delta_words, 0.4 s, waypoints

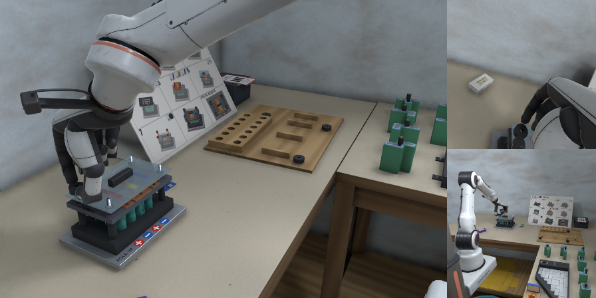R -239 369 594, -11 99 -4, -59 -4 81, 15, tips 24 41 155, 24 92 156, 9 62 106, -14 57 94, -30 56 84. Base. Camera 469, 0 44 90, 100 0 0

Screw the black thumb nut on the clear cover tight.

R down 2 near 1 cw 4 close 5t500500500i500492500m500500499r500500500l501500499 B500500500
